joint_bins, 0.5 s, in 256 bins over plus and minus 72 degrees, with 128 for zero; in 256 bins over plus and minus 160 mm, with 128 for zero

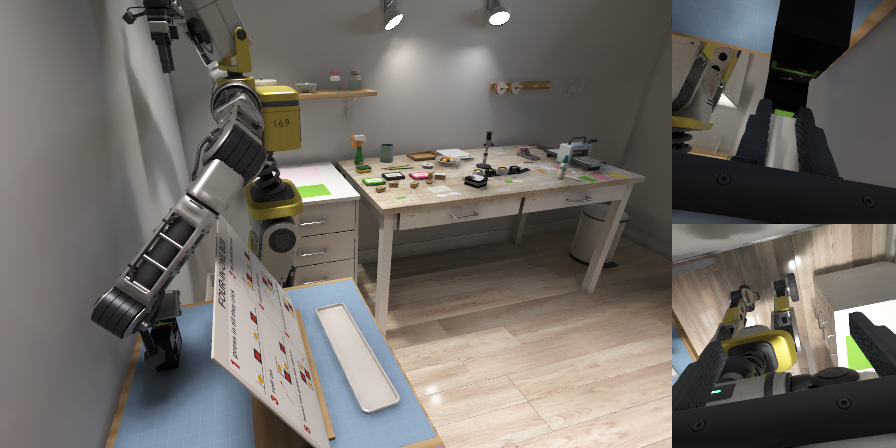R joints 156 47 -99 115 -31 106 -107, 228 -170 1310, 0 0 -100, 0 -100 0, 110. L joints 62 88 -107 69 155 -83 -138, 261 464 897, -2 -81 -59, 100 -2 0, 23. Torso joints 471. Base. Camera 80 1128 1372, -25 -86 -44, -96 28 -1

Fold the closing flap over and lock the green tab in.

128 128 128 128 128 128 128 255 128 128 128 128 128 128 128 88 128 128 128 128
